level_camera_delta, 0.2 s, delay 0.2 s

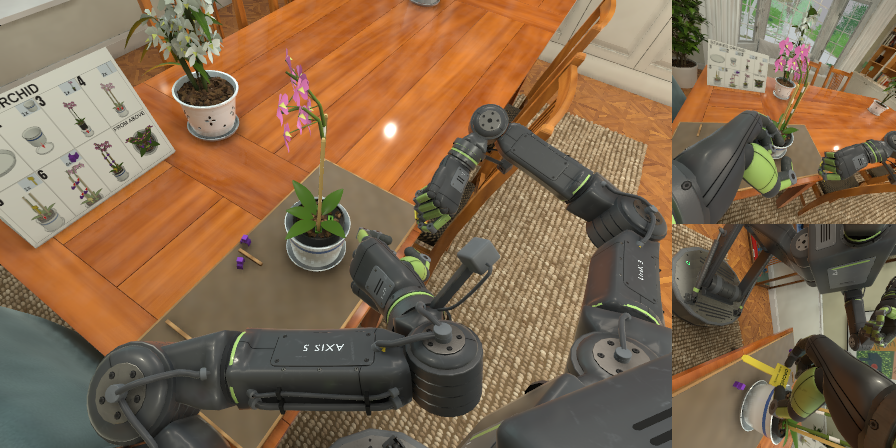R 208 618 498, -59 81 7, -8 2 -100, 19, tips 18 22 107, 17 68 108, 6 45 63, -10 42 56, -21 40 52. L 122 449 305, 43 57 70, 85 -1 -53, 10, tips 18 -30 106, 18 -65 108, 6 -43 74, -10 -40 66, -22 -38 59. Base. Camera 1573, 6 80 60, 100 -7 0

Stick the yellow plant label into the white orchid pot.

R418448506500488547485t500503499i500494498m500500500r500500499l501500500 L500500500500500500499t500501500i500500500m500500500r500500500l500500500 B500500500
